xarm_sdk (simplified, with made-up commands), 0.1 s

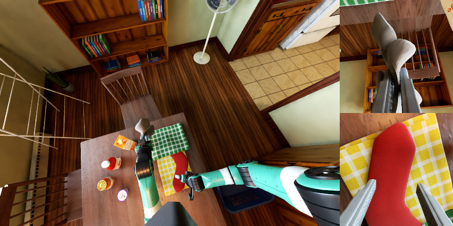R 93 -13 829, 12 21 -97, 75 62 22, 64. L 437 -5 1037, 66 -31 -68, 42 91 0, 10. Base. Camera 242 -37 1706, 27 -24 -93, -66 -75 0
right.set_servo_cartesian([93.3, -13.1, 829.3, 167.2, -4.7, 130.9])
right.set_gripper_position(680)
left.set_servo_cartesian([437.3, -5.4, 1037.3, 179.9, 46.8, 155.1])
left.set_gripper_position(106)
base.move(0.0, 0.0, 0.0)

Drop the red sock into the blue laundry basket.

right.set_servo_cartesian([89.6, -7.0, 826.3, 168.4, -6.0, 127.3])
left.set_servo_cartesian([437.2, -5.4, 1037.4, 179.9, 46.8, 155.0])
left.set_gripper_position(60)
base.move(-0.2, 0.0, 0.0)
